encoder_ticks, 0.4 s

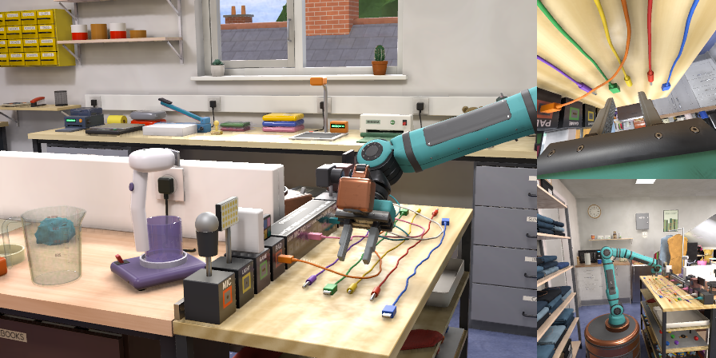R joints -26 -11 122 48 69 -99, 429 351 62, -21 68 -71, -96 -29 0, 41. Base. Camera -344 1385 471, 68 -70 -19, -72 -69 -3
1755,1920,3434,2596,2838,918,41,0,0,2048

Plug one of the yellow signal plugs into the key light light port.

1756,1927,3434,2592,2864,890,41,0,0,2048
